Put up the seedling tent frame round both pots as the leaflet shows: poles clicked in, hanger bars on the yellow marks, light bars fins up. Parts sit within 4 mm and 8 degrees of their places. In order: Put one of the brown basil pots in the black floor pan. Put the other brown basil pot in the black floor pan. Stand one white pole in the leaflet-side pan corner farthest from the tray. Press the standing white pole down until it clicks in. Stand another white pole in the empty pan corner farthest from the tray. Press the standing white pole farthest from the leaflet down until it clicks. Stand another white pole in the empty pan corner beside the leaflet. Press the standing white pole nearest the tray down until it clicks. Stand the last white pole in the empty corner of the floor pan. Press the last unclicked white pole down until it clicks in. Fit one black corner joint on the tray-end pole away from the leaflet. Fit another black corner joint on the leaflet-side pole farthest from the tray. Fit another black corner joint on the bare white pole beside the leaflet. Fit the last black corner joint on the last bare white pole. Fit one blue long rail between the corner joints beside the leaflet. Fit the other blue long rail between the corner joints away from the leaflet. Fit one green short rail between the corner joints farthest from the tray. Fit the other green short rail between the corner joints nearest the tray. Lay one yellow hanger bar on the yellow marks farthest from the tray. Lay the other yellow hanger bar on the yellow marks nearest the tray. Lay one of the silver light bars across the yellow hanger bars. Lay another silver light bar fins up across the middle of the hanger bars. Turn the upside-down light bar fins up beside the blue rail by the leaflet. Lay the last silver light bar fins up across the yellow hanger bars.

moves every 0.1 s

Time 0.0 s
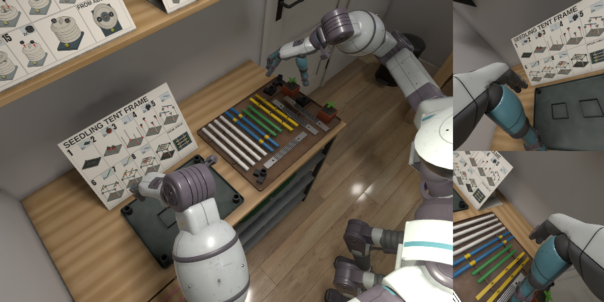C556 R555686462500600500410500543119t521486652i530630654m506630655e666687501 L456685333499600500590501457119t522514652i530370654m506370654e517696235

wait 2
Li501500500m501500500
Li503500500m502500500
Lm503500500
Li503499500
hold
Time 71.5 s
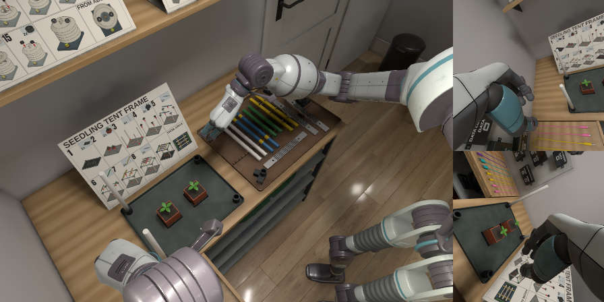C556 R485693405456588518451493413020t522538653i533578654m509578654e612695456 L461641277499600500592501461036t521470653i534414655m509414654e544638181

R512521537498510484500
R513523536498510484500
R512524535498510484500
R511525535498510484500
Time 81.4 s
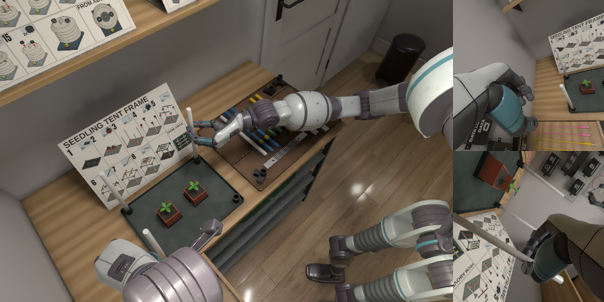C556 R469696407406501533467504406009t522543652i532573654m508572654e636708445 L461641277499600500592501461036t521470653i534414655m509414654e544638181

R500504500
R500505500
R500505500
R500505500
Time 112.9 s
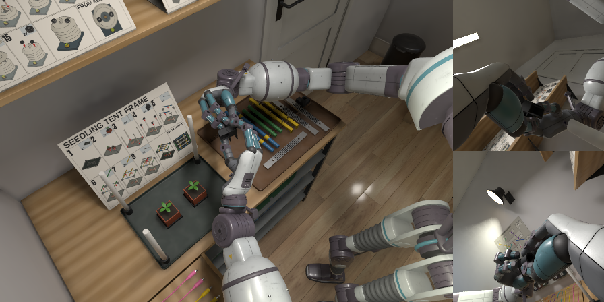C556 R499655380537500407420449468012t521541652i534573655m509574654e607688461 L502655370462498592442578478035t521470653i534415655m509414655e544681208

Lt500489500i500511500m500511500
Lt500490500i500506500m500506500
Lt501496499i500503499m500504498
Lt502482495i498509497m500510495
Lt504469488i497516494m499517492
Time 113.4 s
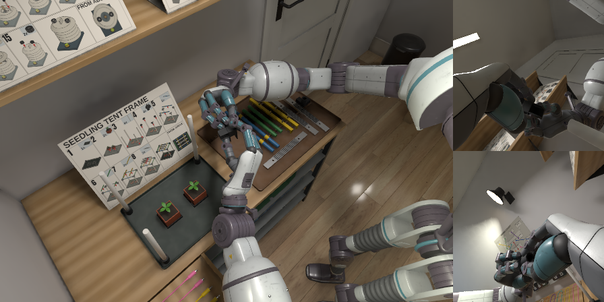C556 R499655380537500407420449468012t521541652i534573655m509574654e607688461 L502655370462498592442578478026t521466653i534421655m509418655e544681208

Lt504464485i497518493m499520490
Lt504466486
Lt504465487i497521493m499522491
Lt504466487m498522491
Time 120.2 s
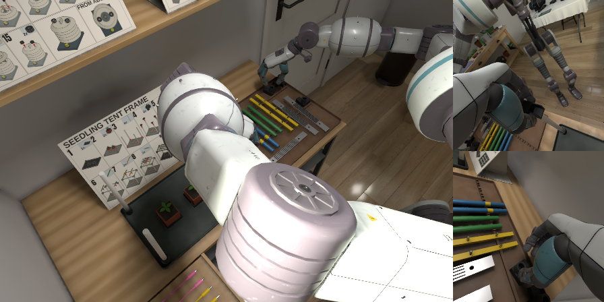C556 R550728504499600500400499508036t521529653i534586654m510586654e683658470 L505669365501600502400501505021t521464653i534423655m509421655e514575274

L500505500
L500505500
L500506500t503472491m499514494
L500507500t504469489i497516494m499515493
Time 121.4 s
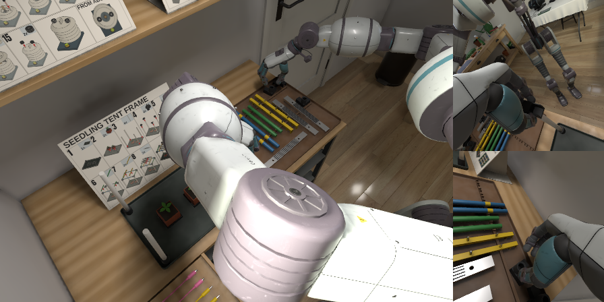C556 R550728504499600500400499508036t521529653i534586654m510586654e683658470 L505675365501600502400501505021t521464653i535423654m508422654e513579275

Lt503471490i497515495m500514494
Lt504467488i497517495m500516494
Lt504464486i497519494m500517493
L500500500
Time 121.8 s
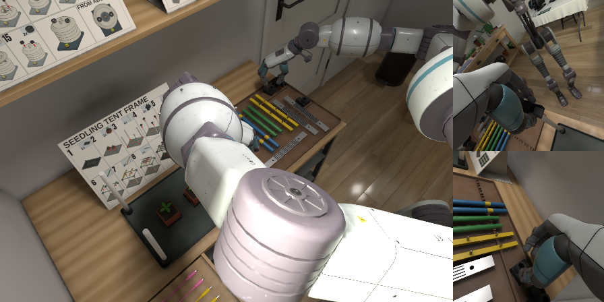C556 R550729504499600500400499508036t521529653i534586654m510586654e683658470 L505675365501600502400501505021t521464653i535424655m508422654e513579275

Li496518493
hold
hold
L500500500
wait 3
R501505500 L500501500t503472490i497514495m499513494e498505499
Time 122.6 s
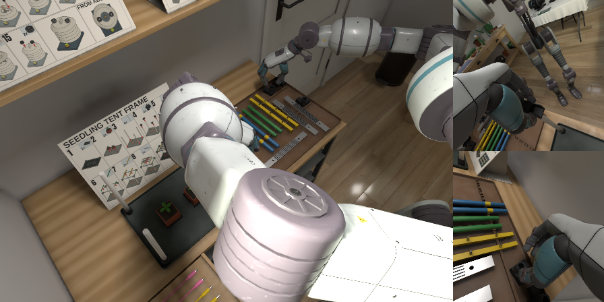C556 R550729504499600500400499508036t521529653i534586654m510586654e683658470 L505675365501600502400501505021t521463653i535424654m509421654e513579274

R501511500501501499500 L500502500t501490498i499505499m500505499e497508497
R502519501 Lt500501500i500499500m501500500e498506498
R501523501 Lm501499500
R501522501 Li500499500m500499500
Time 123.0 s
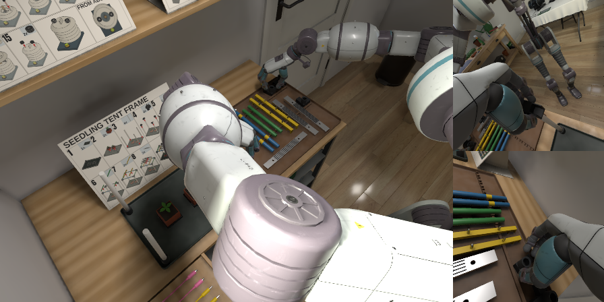C556 R550737504500600500400500509036t521529653i534586654m510586654e682660470 L505675365501600502400501505025t521466653i535422655m509420654e512580274

R501516500t500502500i500499500m500499500 Lt500500499i500499500m500499500
R500507500t500505500i500495500m500495500 L499497500t500502500i500497500m500497500
Rt500509500i500492500m500492500 L499491500t500506500i499492500m500493500
Rt500511500i500489500m500489500 L500482500i499491499m500492499
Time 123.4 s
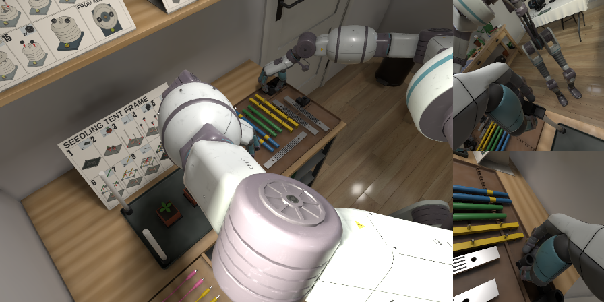C556 R550739504500600501400500509025t521535653i534581655m510580654e681661469 L505673365501600502400501505033t521469653i535417655m509415655e512580273

Rt500510500i500489500m500490500 L500477500i498494500m500496500
Rt500505500i500495500m499495500 L500479500t501500500i499499500m501500500
Rt500505499i499498499m499497499 L500486500m500502500
Rt502520493i498492496m499492495 L500494500
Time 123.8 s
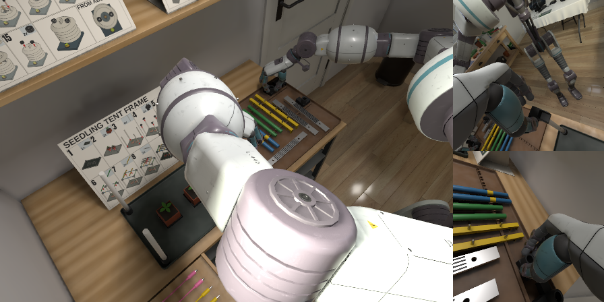C556 R550739504500600501400500509016t521538654i534575655m509575655e681661469 L505666365500600502400500505037t521471653i534413655m509413654e514576272

R500501500t504532486i497485494m499485492
Rt504535484i497483493m499483491
Rt503534485i497481493m499482492
R500499500t502533486 L500499499t500502500i500498500m500498500
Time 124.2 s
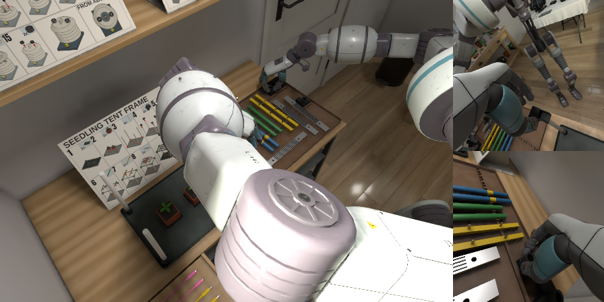C556 R550739504500600501400500509012t523542652i533575654m509575654e681661469 L505665365501600502400501505036t522471653i534414655m509414654e514576272

R500495500 L497498495500501501500
R500488500 L493496490502502502500
R500481500 L491494486505506504500m500499500
R500475499e502491503 L490493483508509506500
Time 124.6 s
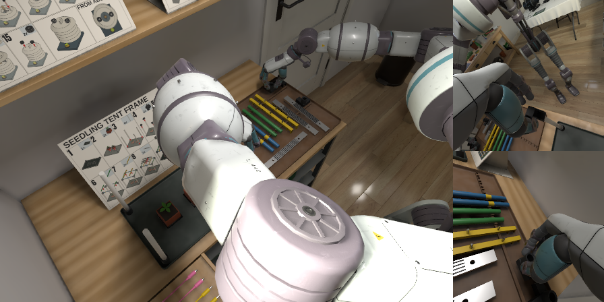C556 R550735504500600501400500509012t523542652i534575654m509574654e682660469 L503664361498600505400497509040t521472653i534412655m509412654e514574268

R500471498 L491493482510511508500
R499467496501499501500 L492495484511512508500
R496461489501496503500 L493496486511513509500
R494456481502494506500e509498496 L493496486511513509500
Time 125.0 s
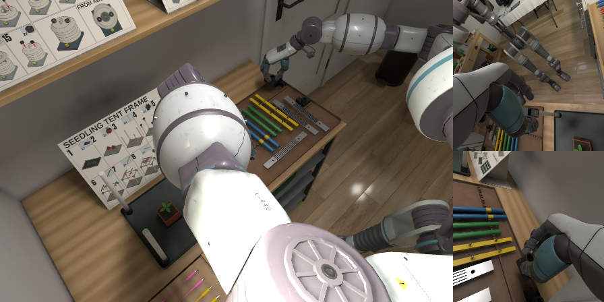C556 R549719501497600502400497505012t523542652i534575654m509574654e685658469 L498661355487596524406481527040t521472653i534412655m509412654e515572255

R492457475502491509500e511502493 L493495486511513509500e505496469
R492463471503488511500e511507490 L492496485511513508500e505499468
R491468471503487513500e510511489 L492494486512513509500e506500468
R491473471503487513500 L492496486512513508500e506503467
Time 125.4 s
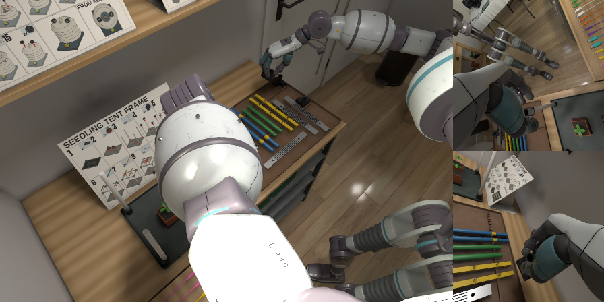C556 R545703489480598505403481488012t523542652i534575654m509574654e690660465 L495659350482588543416463539040t521472653i534412655m509412654e517571242

R491476472503487513500t501533486 L492496486511513508500e506505467
R490477472504486513500 L491496487511513509500e507506467
R490480471503486513500 L492498487511513509500
R489479470503487513500 L491495487512512509500
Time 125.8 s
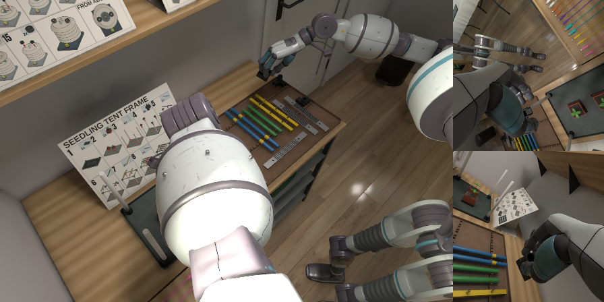C556 R540693477461592504412464468012t523542652i534575654m509574654e692666461 L491656345481577560430446547040t521472653i534412655m509412654e520574228

R490481470503487513500 L491497486511512509500
R489481469503486513500 L491497485511513509500
R489483469503487513500 L491496486511513509500
R489483469503487513500 L491497487512512508500
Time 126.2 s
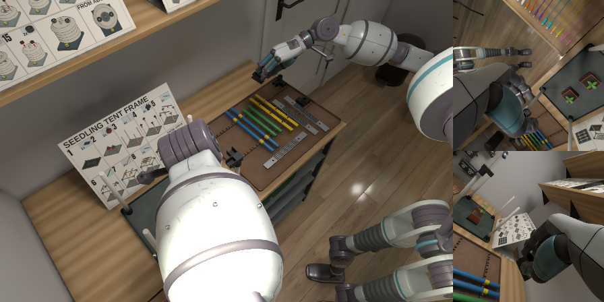C556 R535685464444583500428451450012t523542652i534575654m509574654e690675456 L487654340485564575447430548040t521472653i534412655m509412654e524580214

R489483469504487513500t500533486 L491497488512512508500
R488484469504486512500 L491497487511513509500
R488485468503486512500 L490496487511513509500
R488485469503486513500 L490496487512513509500
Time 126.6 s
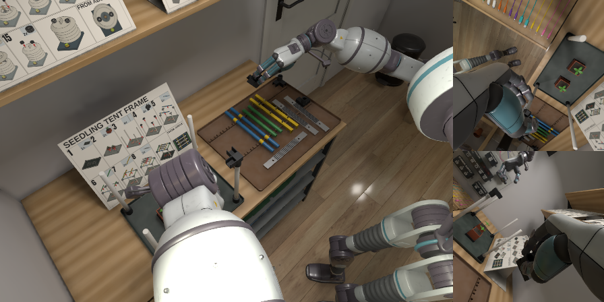C556 R529678450430571492449443435012t522542652i534575654m509575654e684684453 L484652335493549587465417544040t521472653i534412655m509412654e528588202

R488486469503487513500 L490497488512513509500
R487485469503487513500 L490497487512512509500e511519478
R487486469503487513500 L489496488512512508500
R487487469504486513500 L489496488512513508500
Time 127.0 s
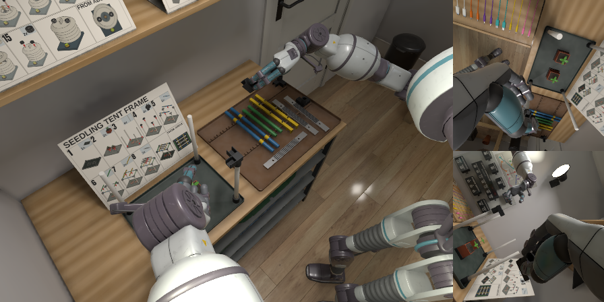C556 R524671436420557481474440424012t522542652i534575654m509575654e675693451 L480650330505533594484407534040t521472653i534412655m509412654e532597193

R487487468504486513500 L489496489512513509500
R486487468504486512500e469517497 L490497488512512509500
R486487468503487512500 L490496489512512509500
R486487468503487513500 L489495489512513509500
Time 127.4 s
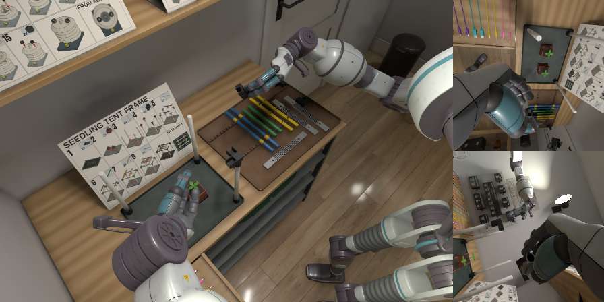C556 R518665422416544468501442419012t522542652i534575654m509575654e662700449 L476647326520519596502402519040t521472653i534412655m509412654e535607187

R486488468504486513500 L489495490512513509500
R486488469504486513500 L489495490511513508500
R485488469504487512500 L489494490511512509500
R485489468503487512500t500532486m499482491 L489493493512512509500
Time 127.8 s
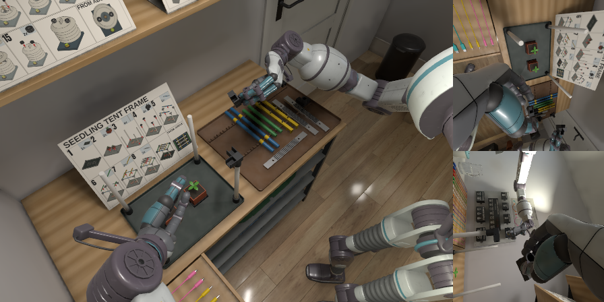C556 R511659408416530454527450418012t522542652i534575654m509575654e647703449 L472644321536508593517401502040t521472653i534412655m509412654e536615186

R485489468503486513500e458509496 L495492502511512508500
R485489467504486513500e456508494 L501492513510510506500e492511510
R484489468504487513500 L505495518506506504500
R484489469504487513500 L506497516
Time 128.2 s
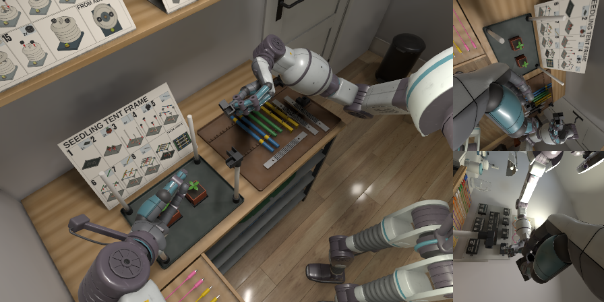C556 R505654393422517439552462423012t522542652i534574654m509575654e629706447 L473641326547501588524404488040t521472653i534412655m509412654e533620189

R485490468504487512500 L505500509
R485490467504487512500
R484490466504487513500e452500489
R482491466504486513500e450499486
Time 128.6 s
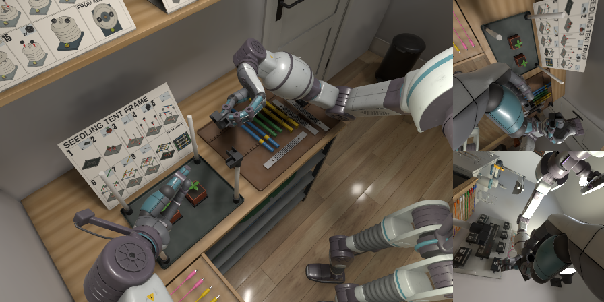C556 R499650379433507426571478434012t522542652i534574654m509575654e610706444 L474641327547501588524404488040t521472653i534412655m509412654e533620190

R481491466504487512500e449496485
R481490464504487512500
R479492459504488511500
R477491455503490510500
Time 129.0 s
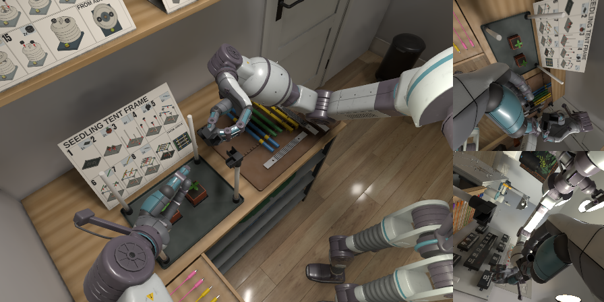C556 R491646362448501415585494448012t522542652i534574654m509575654e589704437 L474641328547501588524404488040t521472653i534412655m509412654e533621190

R477493456502493507500
R479496460502496504500e466496476
R485498471501498502500
R491499482
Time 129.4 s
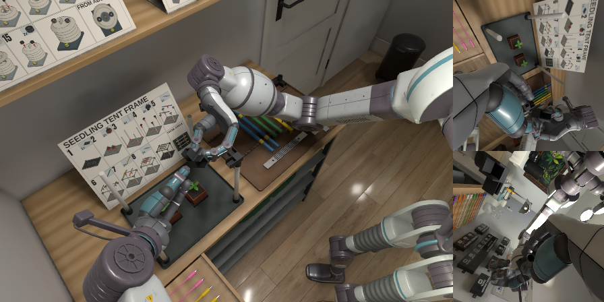C556 R483644347453500411589500453012t522542652i534574654m509575654e573702428 L474641327547501588524404488040t521472653i534412655m509412654e533620190

R497500493
hold
hold
hold
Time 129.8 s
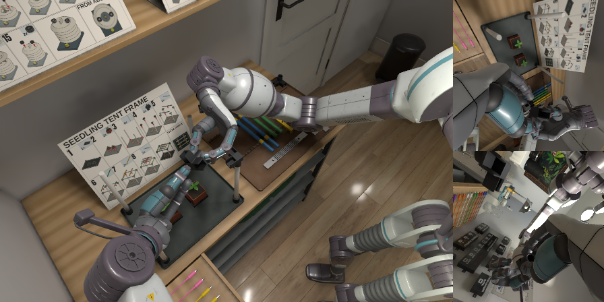C556 R483644346453500412588500453012t522542652i534574654m509575654e572702427 L474641327547501588524404488040t521472653i534412655m509412654e533620190

Rt499532487 L500500501500501499500
L501501503500501496500
L503501506498501493500
L505502510497501491500
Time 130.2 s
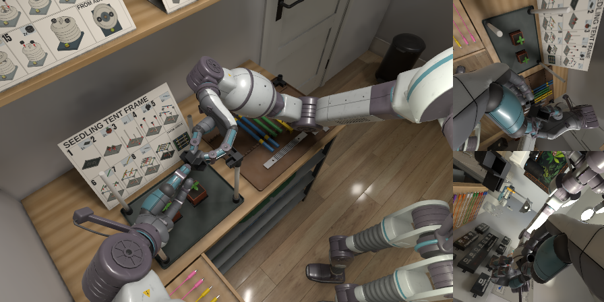C556 R483644346453500412588500453012t520541652i533573654m509575654e573702427 L475641329548499588517402490040t521472653i534412655m509412654e532621191

L507501515498502491500
Rt501533486i497484494 L509502517498502492500
L509500516
R500499500 L506499512
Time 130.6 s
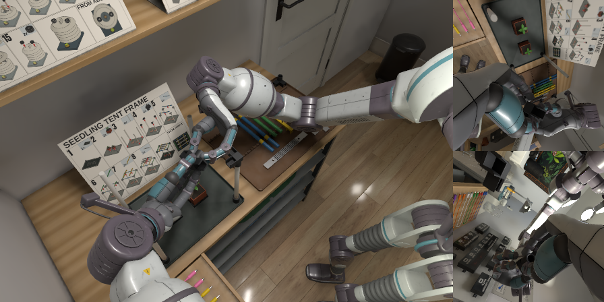C556 R483644346453500412588500453012t520541652i533573654m509575654e573702427 L478642336549496587508401492040t521472653i534412655m509412654e528621196

L504499506
hold
hold
Lt500499500i500502500m500501500
Lt500495500i500505500m500505500
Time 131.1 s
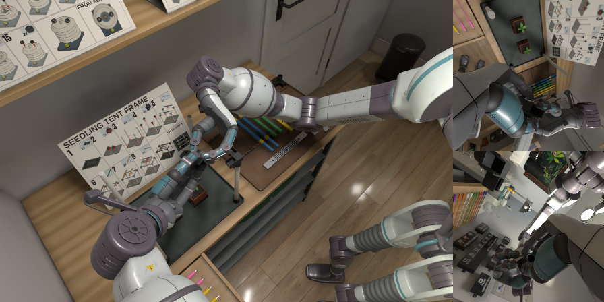C556 R483644346453500412588500453012t520541652i533573654m509575654e572702427 L479642336549496587508401492040t521472653i534412655m509412654e528621197

Rt502533486m498481490 Lt500492500i500508500m500508500
L500500500t500489500i500510500m500510500
Lt500497500i500504500
Lt501494498i499502499m500501499
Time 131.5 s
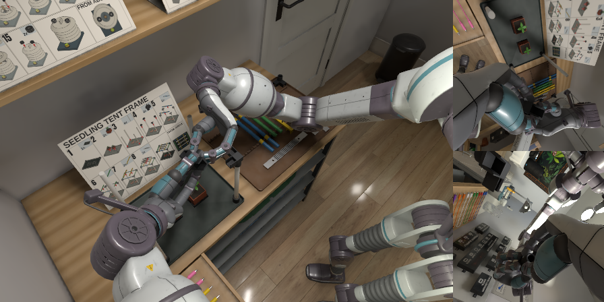C556 R483644346453500412588500453012t520542652i533573654m508574654e573702427 L479641336549497587508401491026t521467654i534420655m509420655e528621197

Lt502483495i498506497m500504497
Lt503474491i498510496m499508495
Li499511496
Lt503473491i498513496m499511495
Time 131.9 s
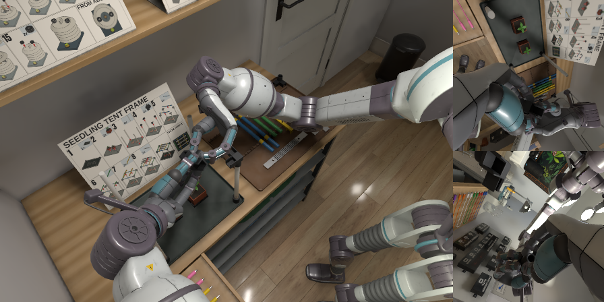C556 R483644346453500412588500453012t520542652i533573654m507574654e572702427 L479641337549496587508401491023t521463652i534420654m508420653e528621197

Lt504471490i498515495m500512495
Lt504469489i497516495m500513495
Lt504467487i498518494m500515494
Rt502525491i498487496m500486493 Lt504466487i497519494m500516494
Rt500509498i499496499m500495498
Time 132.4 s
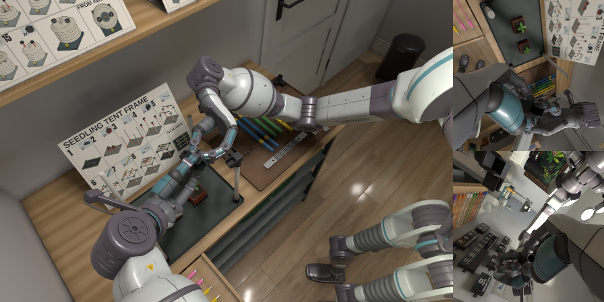C556 R483644346453500412588500453012t520542652i533573654m508574654e572702427 L479641337549496587508401491022t521463652i534421654m509421653e528621197

Rt500499500i500501500m500501500
hold
Ri500501500m500501500
Rt500500499i500501500m500501500
Rt500498500i500503500m500503500
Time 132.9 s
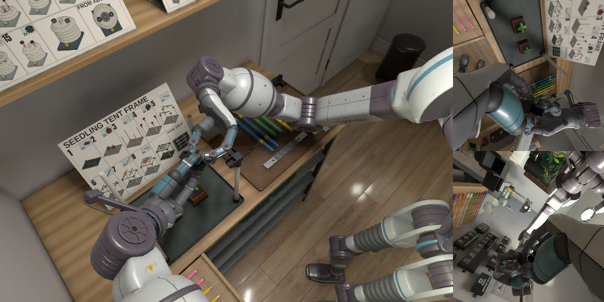C556 R483644346453500412588500453017t520539652i534576655m507577655e572702427 L479642336549496587508401491022t521463652i534421654m509421653e528621197

Rt500494500i500507500m500506500
Ri500507500m501505500
Rt501496501
R500500501i500501500m501501500 L500500499
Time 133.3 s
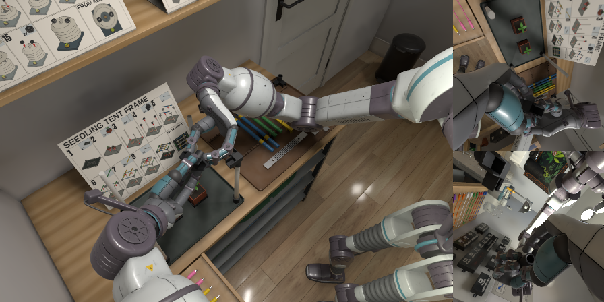C556 R483644346453500412588500453029t521533653i534583654m508582655e572702427 L479642336549496587508401492022t521463652i534421654m509421654e528621197

R503500505 L497500495e501497498
R506500511t501499500i500501500m501502500 L494500490e502497496
R509500517t500497500i500504500m500504500 L490500483e504499495
R511501522m500504500 L487501479499500501500e504499495
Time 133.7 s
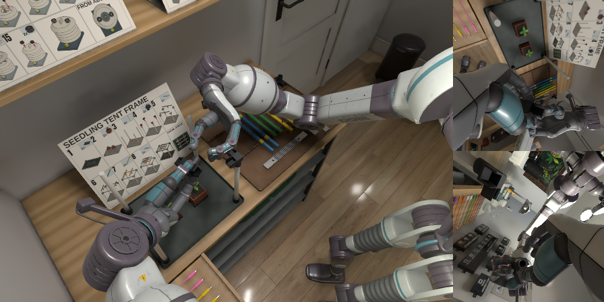C556 R486644351453500412588500453033t521532653i534585654m509584655e575702429 L476642331549497587508401492022t521463652i534421654m509421654e529620196

R515502529500501499500 L481500475497503505500e501494499
R519505536500502497500 L476502476494506509500
R522506543500505495500 L474501482492507513500
R524509546499507492500e543503525 L475501489491508514500
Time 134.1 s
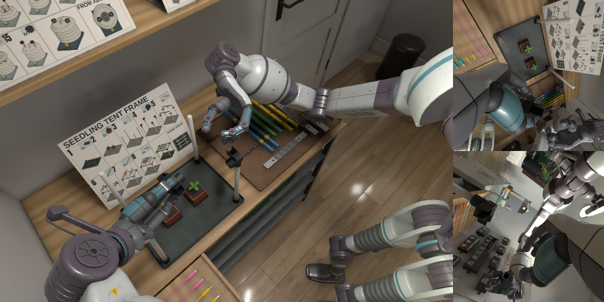C556 R493646367448503415585496448036t521530653i534586654m509586655e587702438 L466643322555511583522402499022t521463652i534421654m509421654e528617197

R524511546499509489500e548504523 L476502495491508514500
R523511543499511488500e550502522 L476503499491508515500
R521511540499512487500e551499521 L476503502491508515500
R520513538499512486500e550498518 L476504505491508515500
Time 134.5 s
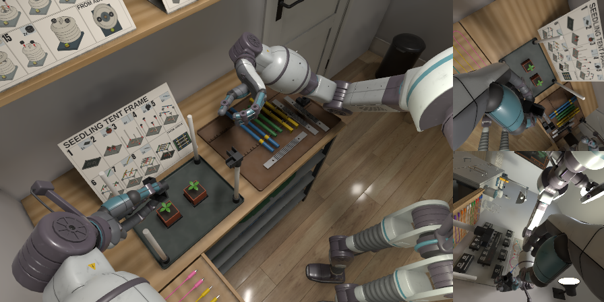C556 R503651385436513424573480435036t521530653i534586654m509586655e608703448 L456645321560533573541409507022t521463652i534421654m509421654e523611205

R519513538499512486500e549496515 L476504509491508515500
R518513538499513486500e548495513 L477504511490508515500
R518513538499513487500 L478504512490508515500
R519514537499512487500 L479505513491508515500
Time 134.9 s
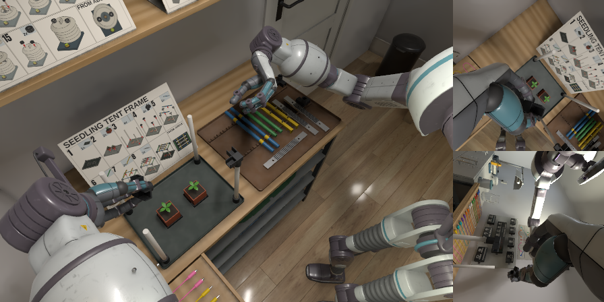C556 R510657402427525437554466423036t521530653i534586654m509586655e628700454 L446648324559554560560421512022t521463652i534421654m509421654e517605216

R519513537499512486500 L480505514491508515500
R518514537499513486500e541492505 L480504514491508515500
R517515537499513486500e538493502 L480506516491508515500
R517515537499512486500 L480506516491507516500
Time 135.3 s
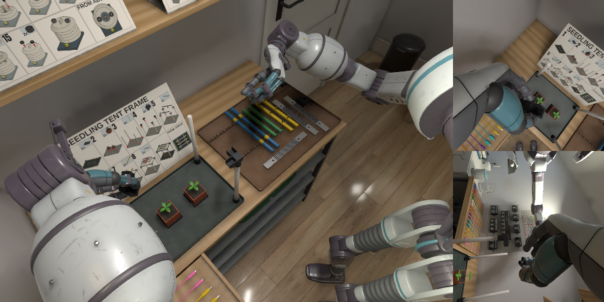C556 R518664418423540450531456416036t521530653i534586654m509586655e646697456 L437651329551573546577437513022t521463652i534421654m509421654e514601226

R517514537499512487500 L481505517491507516500
R517516537500513487500 L482506518491508515500
R516516537500513486500 L483506518491508515500
R516515537499513486500e528488502 L483506518491508515500
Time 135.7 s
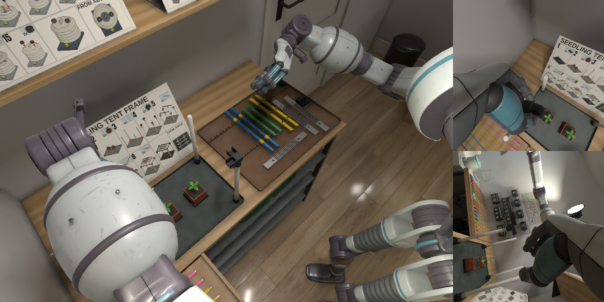C556 R525671435425555464506451413036t521530653i534586654m509586655e660692458 L429654335539587530589457511022t521463652i534421654m509421654e512598236

R516516537499513486500e526489501 L483507518491508515500e497489522
R516517536499513486500e525487501 L484508519491508515500
R515516536500512486500e523485503 L484505519491508516500
R515517536500512486500 L485507519491508516500
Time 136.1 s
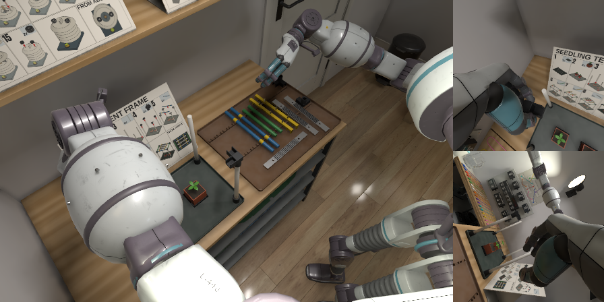C556 R532679451432569476480451415036t521530653i534586654m509586655e671686458 L421657342522597515597477504022t521463652i534421654m509421654e510594245

R515517537499513486500 L484511519491507515500
R515516537499513486500 L483510521492507515500
R515517537500513486500 L481512523492507513500
R515518537500513486500 L481515524494506511500
